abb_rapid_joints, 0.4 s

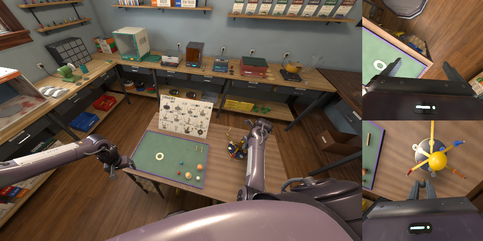R joints 7 8 38 87 17 -99 121, 394 -513 176, 0 1 -100, 7 -100 -1, 17. L joints 76 42 -113 87 -57 -9 135, 458 234 140, 0 0 -100, 0 100 0, 110. Torso joints 925. Base. Camera 132 -21 854, 64 -17 -75, -26 -97 0
T_ROB_R: MoveAbsJ [7.3,8.0,37.6,87.5,16.7,-98.7,121.5], vmax, fine, tool0;
T_ROB_R: g_MoveTo 17.1;
T_ROB_L: MoveAbsJ [75.9,42.3,-113.2,87.3,-56.6,-9.1,134.5], vmax, fine, tool0;
T_ROB_L: g_MoveTo 110.0;
Set_torso [925.4];
Set_base [0.0,0.0,0.0];

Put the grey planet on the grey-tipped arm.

T_ROB_R: MoveAbsJ [10.1,10.6,40.7,80.8,16.7,-95.7,120.1], vmax, fine, tool0;
T_ROB_R: g_MoveTo 0.2;
Set_base [0.1,-0.1,0.0];
